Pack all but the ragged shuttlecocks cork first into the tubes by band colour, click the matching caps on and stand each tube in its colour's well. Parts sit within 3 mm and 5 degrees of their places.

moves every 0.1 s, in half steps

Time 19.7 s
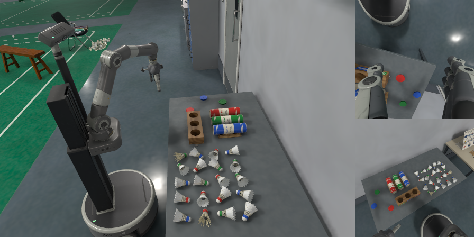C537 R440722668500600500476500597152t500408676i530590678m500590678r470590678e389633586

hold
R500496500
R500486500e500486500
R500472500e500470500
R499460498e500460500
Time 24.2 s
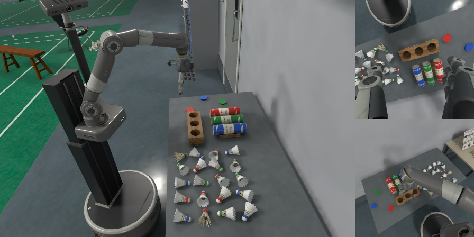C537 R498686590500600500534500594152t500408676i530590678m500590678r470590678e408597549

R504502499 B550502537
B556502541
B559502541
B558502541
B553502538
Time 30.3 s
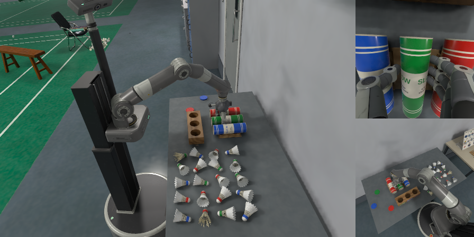C537 R559774603500600501499499600067t500453676i530544678m500544678r470544678e491646560

Rt500509499i500494499m500493499r500493499
Rt500513498i500492499m500492499r500491499
R499496498r500492499
R499464498t500513498i500492499m500491499r500491499
R501430496496496501500
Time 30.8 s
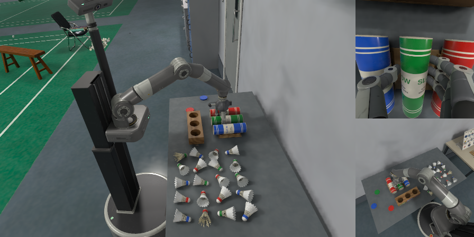C537 R559771603500600500499500600064t500455676i530542678m500542678r470542678e490644560

R507414485489488504500m500492499
R514422468480482509500r500492499
R520442448476478510500
R524460430474474511500
R527470421472474512500
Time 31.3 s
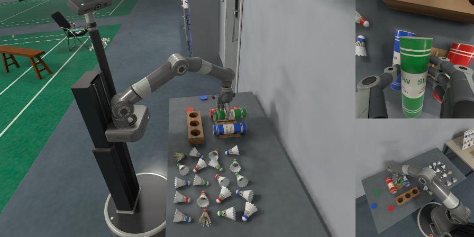C537 R562753591495598483481516597064t500455676i530542678m500542678r470542678e488641561

R529474420472476512500
R527478419472474512500
R527480419472474512500
R526482417472474510500
R529484418472474510500
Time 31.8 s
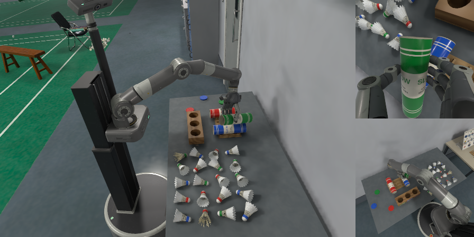C537 R570747569492590458456535583064t500455676i530542678m500542678r470542678e491647563

R526484417472474512500
R526486417472474512500
R528486416472474510500
R526486417472474510500
R526486417472474510500
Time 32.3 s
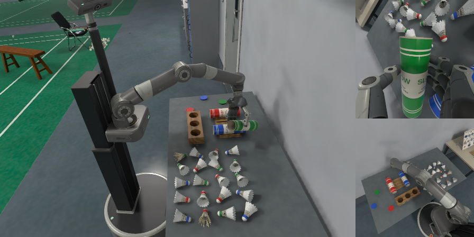C537 R578742545497576435434547559064t500455676i530542678m500542678r470542678e492653563

R526488417472474510500
R526490417472474510500
R526490417474474511500
R526490417474474511500
R525490415474474509500
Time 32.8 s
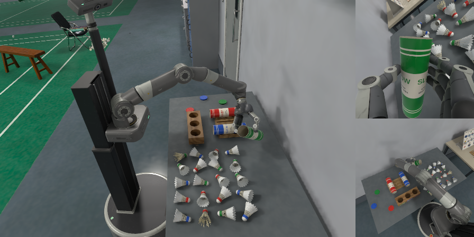C537 R585739522508558419418550528064t500455676i530542678m500542678r470542678e494654561

R525494415474474509500
R525492415474474509500
R523494416474474509500
R524494417474472511500
R525494415474472511500
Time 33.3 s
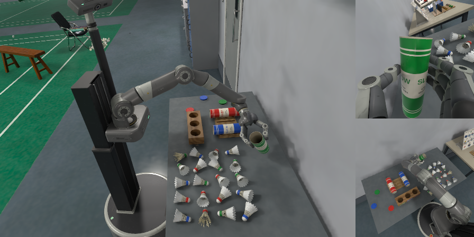C537 R593736498524538411410544494064t500455676i530542678m500542678r470542678e495655559

R525494413474474509500
R523496414474474509500e508510480
R523498414474472511500
R525500413476472510500
R525500413475474509500
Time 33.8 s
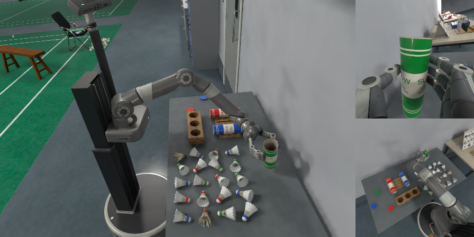C537 R600735474544519412412529463064t500455676i530542678m500542678r470542678e497658553

R525502413474474511500
R525506413474472511500
R522512412474472511500
R520518417476474510500e515554463
R514532442479478507500e512558466
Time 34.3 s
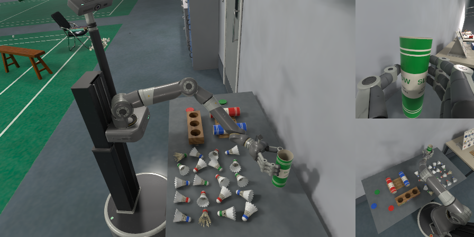C537 R608737451563504422422508438064t500455676i530542678m500542678r470542678e501670546

R507540470483482506500
R502532489489488504500
R501514496496494501500
hold
hold
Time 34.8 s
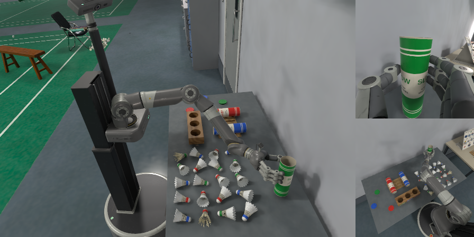C537 R609743447569500428428500431064t500455676i530542678m500542678r470542678e502679543

hold
hold
R500516500
R500532500
R502536499
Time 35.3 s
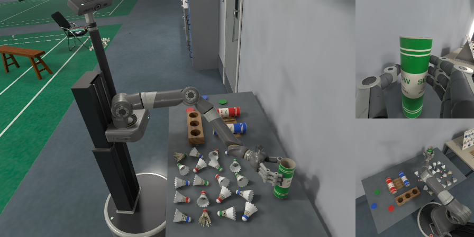C537 R609747447569500428428500431064t500455676i530542678m500542678r470542678e502682542

R500526500
R500514500
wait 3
Rt500506499i500496499m500496499r500496499
Rt500499500i500499500m500499500r500499500
Rt500499500i500502500m500502500r500502500
Rt500498500i500503500m500503500r500503500
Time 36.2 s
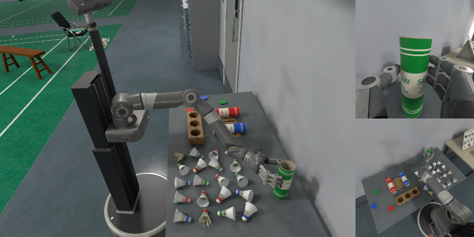C537 R609750447569500428428500431067t500453676i530542678m500542678r470543678e502685541

Rt500497500i500504500m500504500r500504500
Rt500492500i500508500m500508500r500508500
Rt500489500i500512500m500512500r500512500
Rt500491500
hold
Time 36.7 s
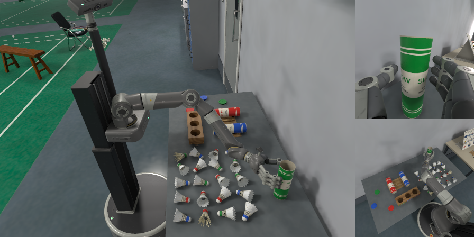C537 R609750447569500428428500431087t500444676i530554678m500554678r470554678e502685541

Rt500498500
hold
hold
R489496512
R469490532
R456484549
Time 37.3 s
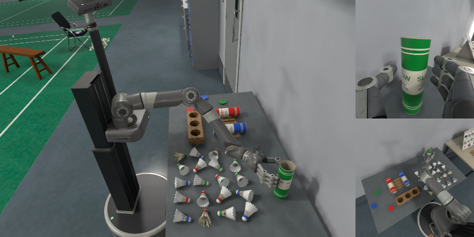C537 R606749450570500428428500430091t500442676i530556678m500556678r470556678e501682546

R453482553e488456557
R463488538
R483494517
hold
hold
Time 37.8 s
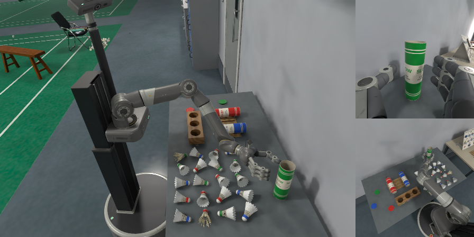C537 R599746458570500428428500430091t500442676i530556678m500556678r470556678e499676554

hold
R490500531505496509500t500505500i500495500m500495500r500495500
R479500562509492520500
R471496582511490526500t500501500i500499500m500499500r500499500
R470498585512488530500t500506500i500497500m500497500r500497500e471408533
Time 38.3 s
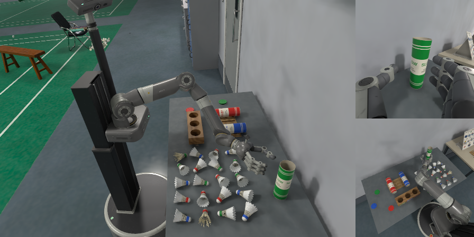C537 R595747470572512432432495427084t500445676i530552678m500552678r470552678e496665562

R471498586513486531500t500502500i500498500m500498500r500498500e466402525
R470496589514486533500t500505500i500497500m500497500r500497500e462404520
R470494591514488533500t500499500i500499500m500499500r500499500e458408515
R470496591515488531500t500499500e457416511
R472496588515488531500
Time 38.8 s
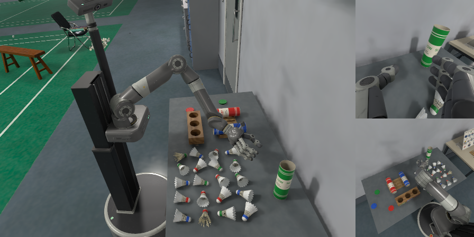C537 R586747495572542445445486418080t500448676i530551678m500551678r470551678e486640567

R472496590514486533500
R472496590514486533500
R472496588516488533500
R472496590516488533500
R474496590514486533500
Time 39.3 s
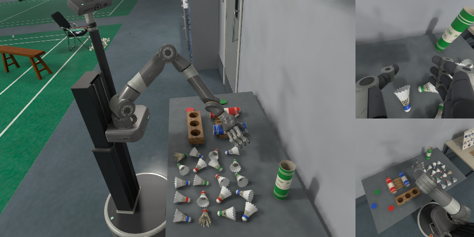C537 R577746520562568460460483410080t500447676i530551678m500551678r470551678e473628576

R475496591513486531500
R475498591513486531500e462520566
R474500590514488533500e473510539
R473500588514488533500e483502519
R474502590513486531500e492498507
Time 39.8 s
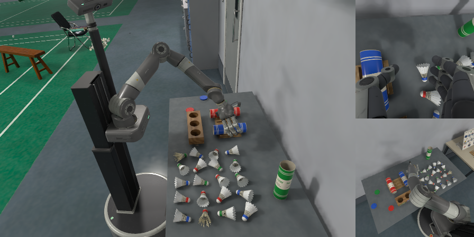C537 R569747545542588477477486404080t500447676i530551678m500551678r470551678e463631591

R474504590513486531500
R476508589516486533500
R476512589516486533500
R477518586514486533500
R477528580513488531500
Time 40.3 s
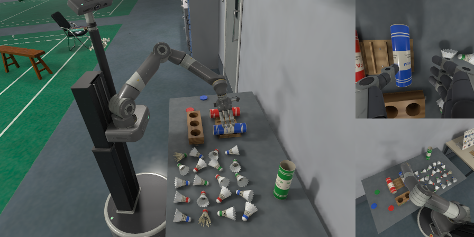C537 R561750570516598492493493400080t500447676i530551678m500551678r470551678e466632590

R487540553514490527500
R496546525512490521500
R500534506507494513500
R501514504504498505500
R499502503
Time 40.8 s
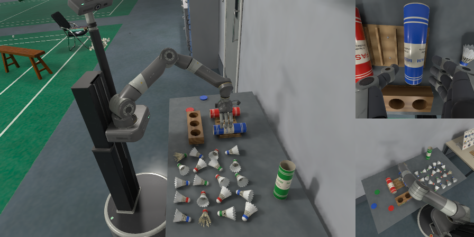C537 R559758578501600500500500400080t500447676i530551678m500551678r470551678e474639586

hold
hold
hold
R500522500
R502546499501500502500
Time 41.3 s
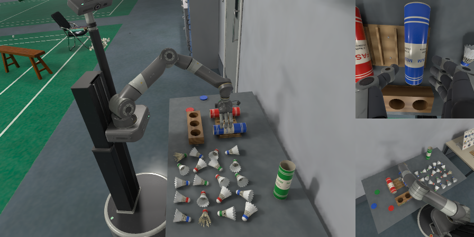C537 R558760578501600500500500400080t500447676i530551678m500551678r470551678e474640586

R502558499
R500554500
R498544501
R500530500
R500516500
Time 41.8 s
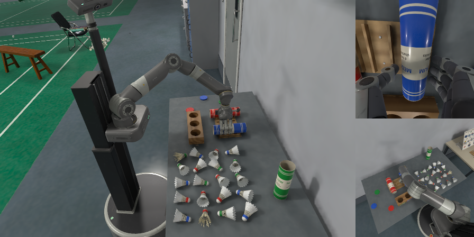C537 R559773578499600500500500400080t500447676i530551678m500551678r470551678e478648586

hold
hold
R500468500
R500438500
R500430500
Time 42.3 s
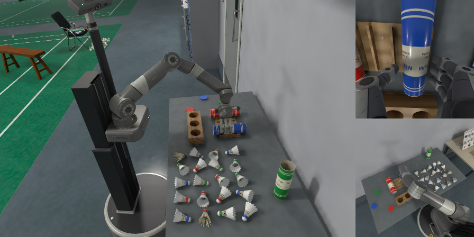C537 R559767578500600501500501400080t500447676i530551678m500551678r470551678e476644586

R499444498
R499464498
R500482500
R500494500
hold
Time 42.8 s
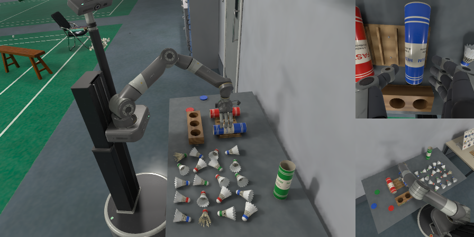C537 R559759578500600500500500400080t500447676i530551678m500551678r470551678e474639585

hold
hold
R500524500
R500546500
R499556498498498501500
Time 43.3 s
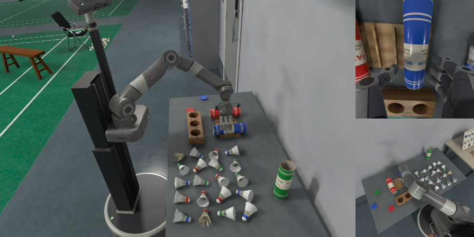C537 R559765578499600500500500400080t500447676i530551678m500551678r470551678e476642586

R499552498
R497544499
R500532500
R500516500
hold
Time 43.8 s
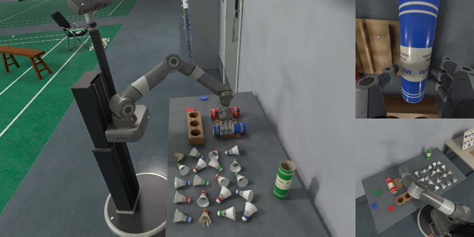C537 R559774578499600500501500400080t500447676i530551678m500551678r470551678e478648586

hold
R500500500
Rt500504500i500496500m500496500r500496500
Rt500512500i500488500m500488500r500488500
Rt500504500i500498500m500498500r500498500
Rt500502500i500498500m500498500r500498500
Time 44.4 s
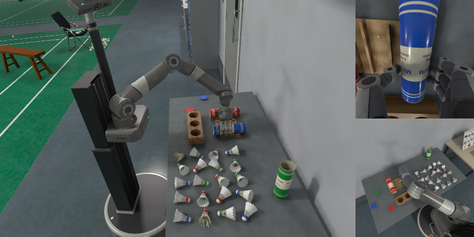C537 R559774578500600500501500400067t500453676i530544678m500544678r470544678e478648586

Rt500501500i500499500m500499500r500499500
Rt500507499i500495500m500495500r500495500
Rt500512498i500493499m500493499r500493499
Rt500514498i500493499m500493499r500493499
R500494500i500493499m500493499r500493499
R500464500502502499500t500513498i500492499m500492499r500492499
R499434498505504502500
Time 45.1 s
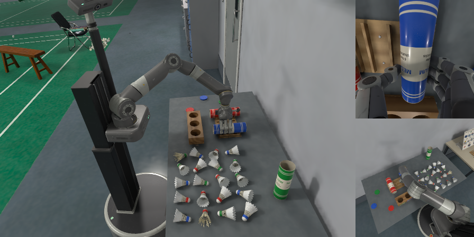C537 R559771578500600500500500400064t500455676i530543678m500543678r470543678e477646586

R501426497512510509500
R504438494518520515500
R512452492523524517500
R517462488526524519500
R520468485526522519500
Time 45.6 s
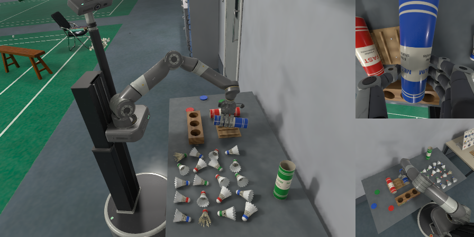C537 R560755577489598517482515403064t500455676i530543678m500542678r470542678e482639573

R522472484526522519500
R524474483526524519500
R525476481526524519500
R527478480526524519500
R527478480526524519500
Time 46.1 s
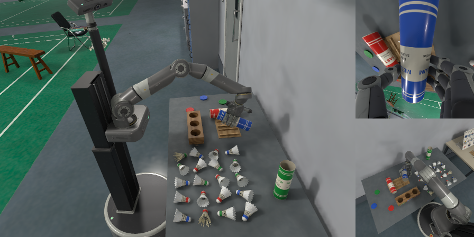C537 R567748573480588542458531415064t500455676i530543678m500542678r470542678e492644554

R527480480525524517500
R527480480525524517500
R527482480526524519500
R529484479526524519500
R529484479525524517500
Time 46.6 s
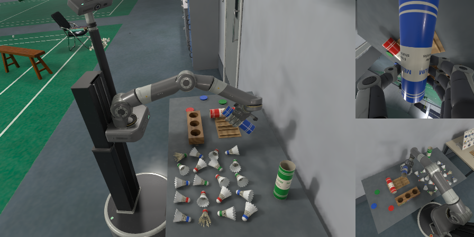C537 R574742568478573565434538435064t500455676i530543678m500542678r470542678e499655535

R527484480525524517500
R527484480525524517500
R527486480525524517500
R529488479525524517500
R529488479525524517500
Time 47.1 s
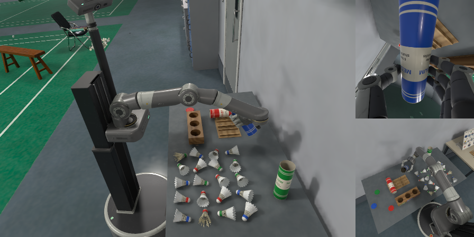C537 R582737563485553584416537461064t500455676i530543678m500542678r470542678e501668520

R529490479525522517500
R529490481525524517500
R528492482525524517500
R528492482524524515500
R529496479524524515500
